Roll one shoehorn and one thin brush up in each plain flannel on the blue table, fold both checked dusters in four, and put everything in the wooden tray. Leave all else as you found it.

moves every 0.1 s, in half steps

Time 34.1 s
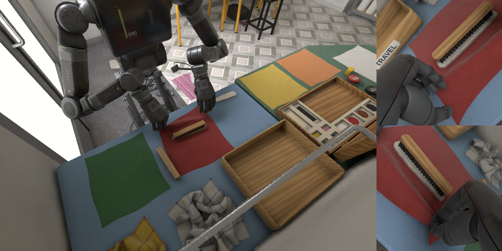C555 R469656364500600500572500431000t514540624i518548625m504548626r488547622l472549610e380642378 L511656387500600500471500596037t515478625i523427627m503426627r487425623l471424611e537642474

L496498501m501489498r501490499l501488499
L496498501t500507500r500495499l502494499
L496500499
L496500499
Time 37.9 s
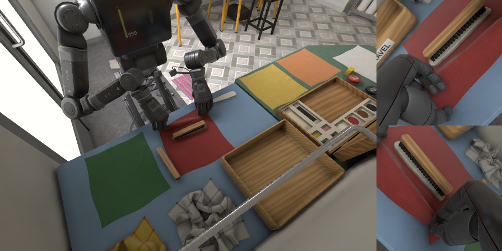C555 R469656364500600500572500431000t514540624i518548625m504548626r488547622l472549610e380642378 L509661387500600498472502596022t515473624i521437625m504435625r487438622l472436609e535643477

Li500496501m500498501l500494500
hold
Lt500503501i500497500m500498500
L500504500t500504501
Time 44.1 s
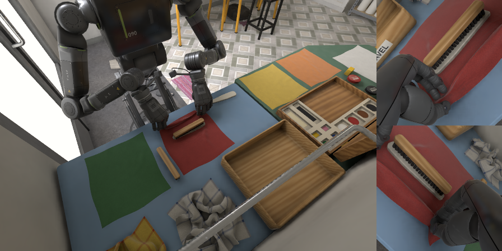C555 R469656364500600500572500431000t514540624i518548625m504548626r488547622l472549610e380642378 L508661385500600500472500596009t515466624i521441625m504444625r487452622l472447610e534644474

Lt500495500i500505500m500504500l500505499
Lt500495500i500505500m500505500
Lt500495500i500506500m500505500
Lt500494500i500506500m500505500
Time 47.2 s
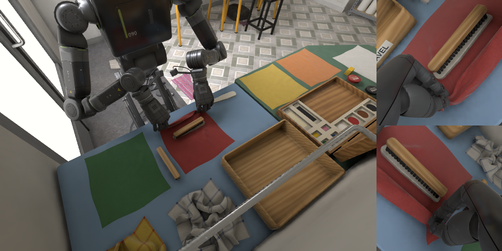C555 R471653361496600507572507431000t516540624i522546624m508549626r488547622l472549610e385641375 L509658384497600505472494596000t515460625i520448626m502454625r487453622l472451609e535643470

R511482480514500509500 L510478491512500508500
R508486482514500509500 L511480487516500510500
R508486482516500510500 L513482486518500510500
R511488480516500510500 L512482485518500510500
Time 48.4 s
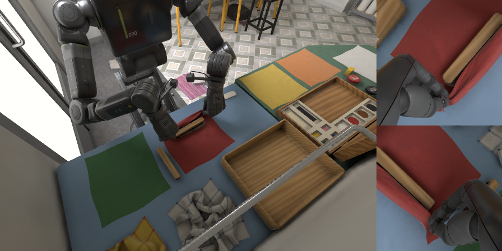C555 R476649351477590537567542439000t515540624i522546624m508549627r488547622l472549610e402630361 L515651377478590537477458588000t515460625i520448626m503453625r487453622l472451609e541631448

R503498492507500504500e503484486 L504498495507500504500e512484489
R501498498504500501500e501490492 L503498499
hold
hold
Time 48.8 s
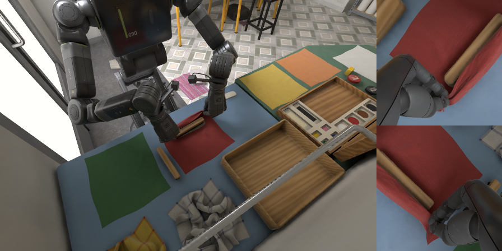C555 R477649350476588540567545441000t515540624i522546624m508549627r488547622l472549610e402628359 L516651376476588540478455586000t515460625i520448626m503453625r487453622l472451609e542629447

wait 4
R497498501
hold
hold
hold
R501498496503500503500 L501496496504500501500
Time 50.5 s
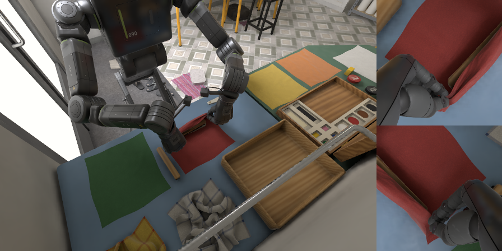C555 R481649343466576555560563451000t515541624i522546624m508549627r488547622l472549610e411617353 L520651370466576556484437576000t515460625i520447626m503453625r487453622l472451609e544619436

R508504484513502506500e524474491 L510502484511500506500e498476474
R506502489509500505500t503528487e520478492 L508500490509500505500e499478478
R503502492507500504500e515482493 L504500493507500504500e501482485
R501500496e508488494
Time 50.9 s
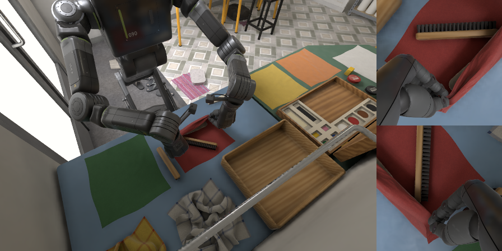C555 R482650341463570561557569456000t515541624i522547624m508549627r488547622l472549610e415613351 L521651367463570561487431571000t515460625i520447626m503453625r487453622l472451609e544615432

hold
hold
hold
hold
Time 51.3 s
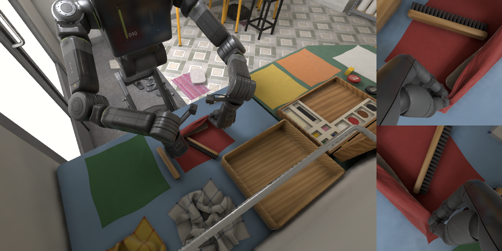C555 R482650340462570561557569456000t515541624i522547625m508549627r488547622l472549610e415612351 L521651367463569561487430571000t515460625i520447626m503453625r487453622l472451609e544615432

R495496509495500496500 L497498508495500496500
R490494516487500494500 L493496514488500492500
R483494524480500489500 L486496523480500489500
R481494530477500486500 L485494526477500488500
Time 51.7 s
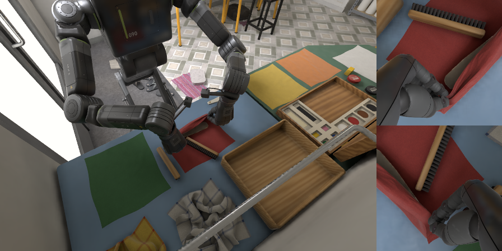C555 R480650343467577554561561450000t515541624i522547624m508549627r488547622l472549610e410615351 L520651370467577554483439577000t515460625i520447626m503453625r487453622l472451609e546617436

R480494533475500485500 L482496528477500486500
R481494531475500485500 L483496526477500486500
R481496531475500485500 L485498526477500486500
R481498531475500485500 L484498528475500485500
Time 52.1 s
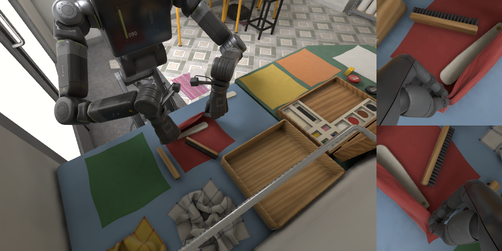C555 R477649349476589539567544440000t515541624i522547624m508549627r488547622l472549610e398619353 L517651375476588540477455586000t515460625i520448626m503453625r487453622l472451609e549621446

R480502533475500485500 L482500528475500485500
R480506533475500485500 L482502528475500487500
R482510534475500485500 L482506528477502488500
R482514534475500485500 L482510528477502486500
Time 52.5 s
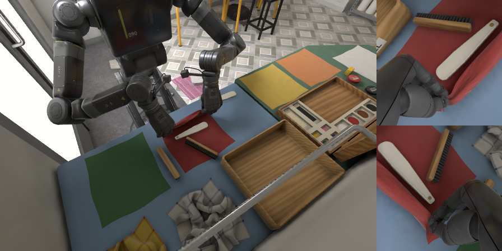C555 R474651354485596524570527434000t515541624i522547624m508549626r488547622l472549610e389623356 L514652379484595526474471592000t515460625i520448626m503453625r487453622l472451609e551624455

R483518532477500488500 L483514526477500486500
R483520532479500488500 L483516526477500486500
R484524528481500487500 L483520524479500488500
R485528525482500490500 L484524522480500489500
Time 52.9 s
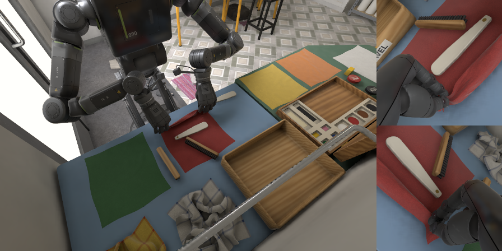C555 R470656361496600507572508431000t515541624i522547624m508549626r488547622l472549610e380627360 L510657384495600508472491596000t515460625i520448626m503453625r487453622l472451609e551628464

R487526519486500493500 L488524517484500490500
R491520514489500494500 L492520512487500494500
R495510509
hold
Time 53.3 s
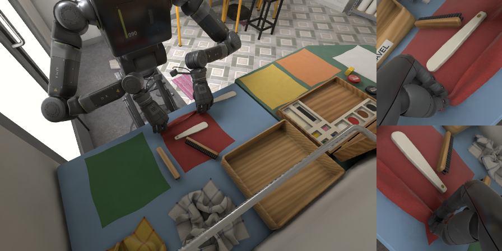C555 R469660363499600501572501431000t515541624i522547624m508549626r488547622l472549610e376629364 L509660385499600501472499596000t515460625i520448626m503453625r487453622l472451609e550630470

R500500500 L500500500
hold
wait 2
Rt503527487 Lm502507496
Rt502516492i498495497m496498497r499507501l498506501 Lt502480492i501509497m501498499r500493501l498493502
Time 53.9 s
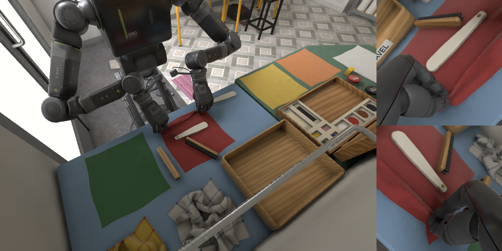C555 R469660363499600501572501431000t515541624i522547624m508549626r488547622l472549610e376630364 L509660385499600501472498596000t515460625i520448626m503453625r487453622l472451609e550630470

Rt500493500i499514502m497513500r499516501l498516501 Lt500504498i502490500m500485500r499483501l498483502
Rt500477501i501530502m498523500r499525501l499524501 Lt499521499i501478500m499476500r499476500l499476501
Rt500473501i501527501m499525500r500525500l502523499 Lt499526499i499478499m500473500r500477499l502478499
Rt500480500i499518499m499516499r501515499 Li499482498m500482500r501486499
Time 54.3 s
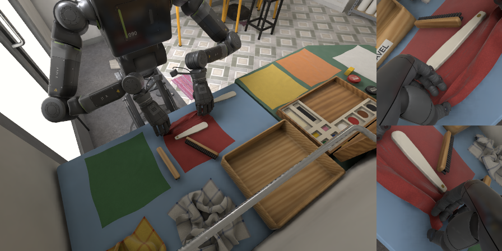C555 R469660363499600501572501431031t515524625i523570627m505569626r487570623l470572611e376630364 L509661385499600501472498596029t515474624i521431626m504431625r486430622l471428610e550630470

Rt500492499i498507498m499508499r501507498l502508498 Lt500509500i500492499r501492499l502492499
Rt500499500i498502500 Li500497500
hold
hold
Li500501500
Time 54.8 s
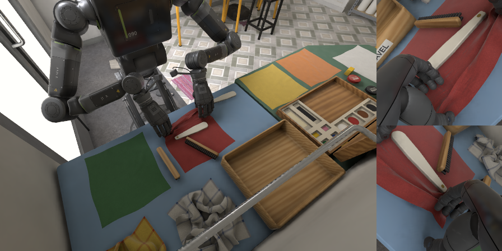C555 R469660363499600501572501431045t515517625i521577626m504577625r487577621l472579609e376630364 L509661385499600501472498596046t515484624i521423626m504423625r487422621l473420609e550630470

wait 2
R500490500 L502490501
R499482497 L502482501499500497500
R499476496498500499500 L502478501
R499476496 L502480501
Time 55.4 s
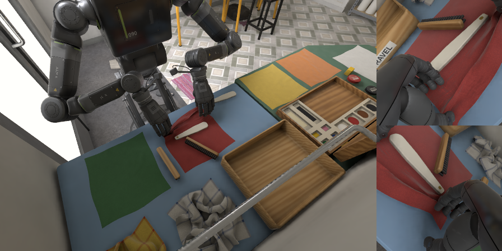C555 R469657362499600501572501431045t515517625i521577626m504577625r487577621l472579609e376629363 L509658385500600501472499596046t515484624i521423626m504423625r487422621l473420609e550630469

R501476498 L502480501
R501478498 L502480501498500499500
R500486500
R500494500499500497500
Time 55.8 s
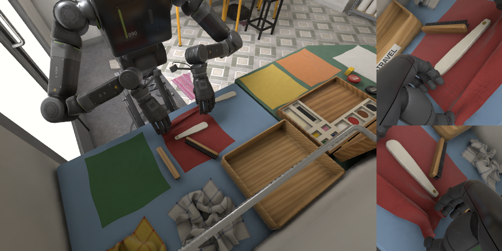C555 R469653362499600500572501431045t515517625i521577626m504577625r487577621l472579609e377628362 L510654385500600500472500596046t515484624i521423626m504423625r487422621l473420609e551629468

hold
R498500499500500500500
hold
R500498500
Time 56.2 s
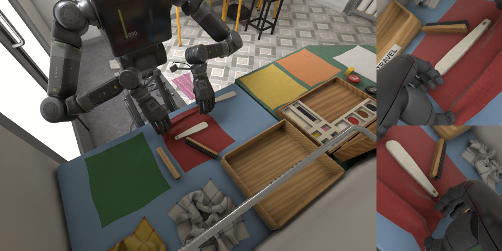C555 R469653362500600500572500431045t515517625i521577626m504577625r487577621l472579609e377628362 L510655385500600500472500596046t515484624i521423626m504423625r487422621l473420609e551629468

R505494498500494500500t500496500i500505500m500505501r500505500l500505500 L504498501t500495500i500506500m500505500r500505500l500504500e506492500
R511490493498486499500t500495500 L507496504r500510500l500510500
R517484489497476501500m500505500 L513494506t500495500i500506500m500505500r500505500
R522478484497468501500 L516494510t500496500i500505500m500505500r500505500l500504500
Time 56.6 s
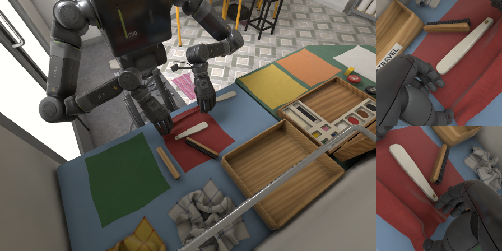C555 R471652360500600499578500438054t515513625i521581626m504581626r487582621l472584609e377626360 L511654386500600500472500596036t515479624i521429626m504428625r487430621l473429610e552627469

R525476481497464501500 L518492510t500496500m500505500l500502500
R526478479497464501500 L520492511t499496500
R527482482497462501500 L520494511i500503500m500501500
R527484482497462501500e512470477 L520494511t500490498i500506499m500502500
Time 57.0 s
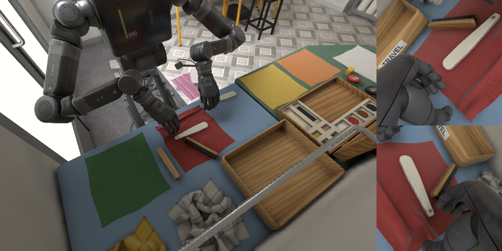C555 R477648356499600497592500461055t515512625i521581626m504582625r487582621l472584609e380621355 L515653388500600500472500596028t515475624i521433626m504432625r487432621l473430610e555625473

R527486482497462501500 L518492510t500499500i501500500m500501500
R527490482496464499500 L518492510i500498500
R527494484496464499500 L520494511m500499500
R527498484497462501500 L520492509
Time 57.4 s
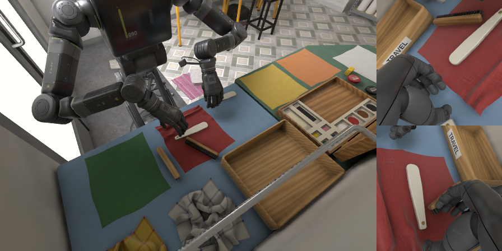C555 R483646352499600494599500487055t515512625i521582626m504582625r487582621l472584609e383616352 L519652390500600500472500596025t515473624i521433625m504433625r487432621l473430610e557623477

R529498484497462501500 L520492511
R529498484496462499500 L520492511
R527498484496462499500 L518492510
R527500484498462499500 L518492510
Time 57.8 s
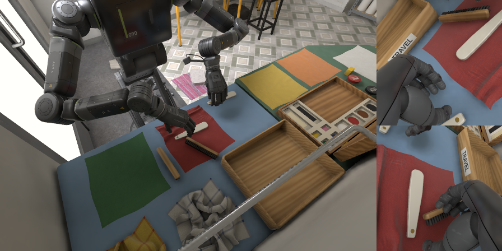C555 R488646349501600493599500511055t515512625i521582626m504582625r487582621l472584609e389613349 L523651392500600500472500596026t515474624i521433625m504432625r487432621l473430610e559620481

R529500484498462499500 L518494510
R529502484496462499500 L520494511
R529502484497462497500 L520492511
R526504486497462497500 L520492511
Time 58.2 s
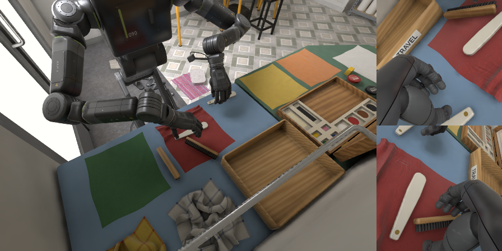C555 R495647345504600492591500541055t515512625i521582626m504582625r487582621l472584609e397611348 L528649394500600500472500596026t515474624i521433625m504432625r487432621l473430610e561617485

R527504484496462499500 L518492510
R529506484496462499500 L518492510
R528508486496464499500 L518492510
R528510486497464497500 L518492510
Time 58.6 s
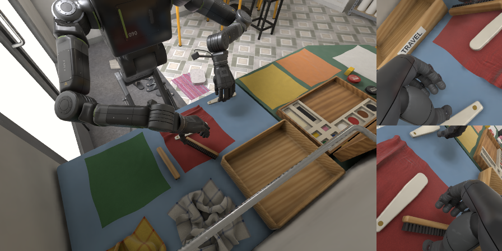C555 R501648342507599491579500561055t515512625i521582626m504582625r487582621l472584609e408610348 L531648396500600500472500596026t515474624i521433625m504432625r487432621l473430610e562613489

R525510488497464497500 L516492510
R524510487499466497500 L515492512
R520508490499472497500 L512494508
R515506493499480497500 L509496505
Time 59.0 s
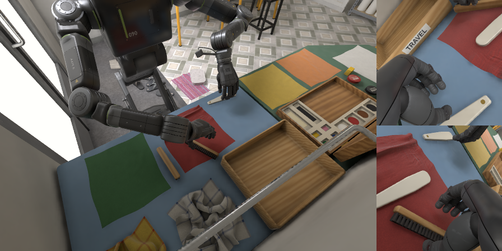C555 R507651340511599493560499580055t515512625i521582626m504582625r487582621l472584609e420607350 L536647398500600500472500596026t515474624i521433625m504432625r487432621l473430610e563610492

R508504496498486499500 L503496503
hold
R498498499
L497498501
hold
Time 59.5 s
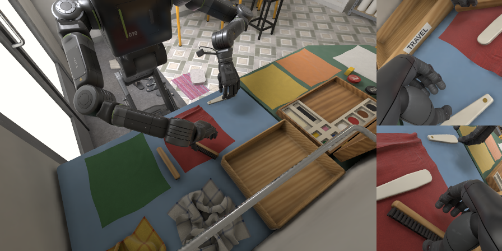C555 R509652339511599493555500584055t515512625i521582626m504582625r487582621l472584609e423606351 L536647399500600500472500596026t515474624i521433625m504432625r487432621l473430610e564609493

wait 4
L496498501
hold
hold
hold
R501508496
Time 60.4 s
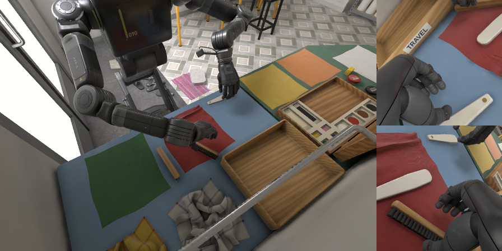C555 R509652339511599492555500584055t515512625i521582626m504582625r487582621l472584609e423606351 L536647399500600500472500596026t515474624i521433625m504432625r487432621l473430610e563610493

R503520492
R503526492
R501526496
R500526500
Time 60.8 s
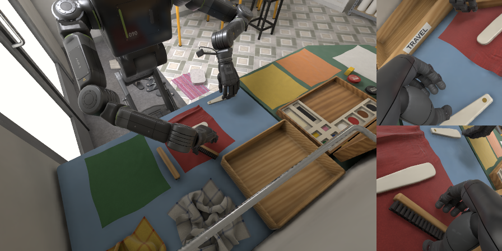C555 R510657338511599493555500584055t515512625i521582626m504582625r487582621l472584609e425607352 L536647399500600500472500596026t515474624i521433625m504432625r487432621l473430610e563610493

R497524501
R496514501
R497504501
hold
R498498499
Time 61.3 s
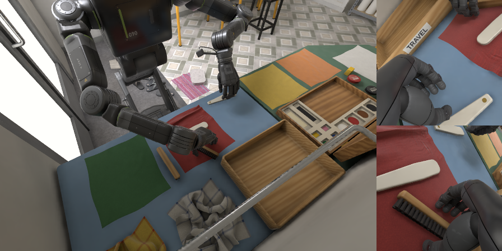C555 R510660338511599492555500584055t515512625i521582626m504582625r487582621l472584609e426609353 L536647399500600500472500596026t515474624i521433625m504432625r487432621l473430610e563610493

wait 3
Rt500504500i500497499m500497500r500497500l500496500
Rt500506500i500495499m500495500r500495500l500493500
R497498501
Rt500505500i500495500m500495500r500495500l500493500
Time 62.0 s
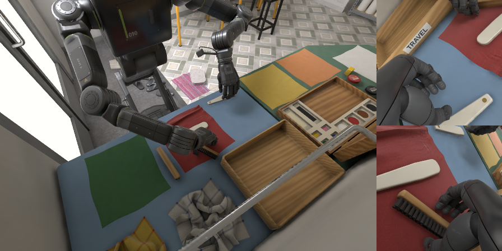C555 R510660338511599492555500584047t515516625i521577625m504578625r487578621l472578609e426609353 L536647399500600500472500596026t515474624i521433625m504432625r487432621l473430610e563610493

Rt500504500i500496500m500495500r500496500l500494500
Rt500504500i500496500m500495500r500496500l500494500
Rt500504500i500496500m500495500r500496500l500494500
Rt500505500i500496500m500495500r500496500l500495500
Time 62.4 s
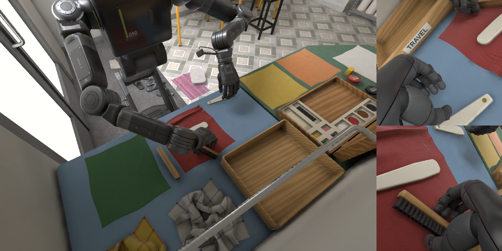C555 R510660338511599492555500584037t515521625i521573625m504572625r487573621l472571609e426609353 L536647399500600500472500596026t515474624i521433625m504432625r487432621l473430610e563610493

Rt500505500i500496500m500495500r500496500l500495500
Rt500505500i500496500m500495500r500496500l500495500
Rt500505500i500496500m500495500r500496500l500495500
Rt500505499i500496500m500495500r500496500l500495500
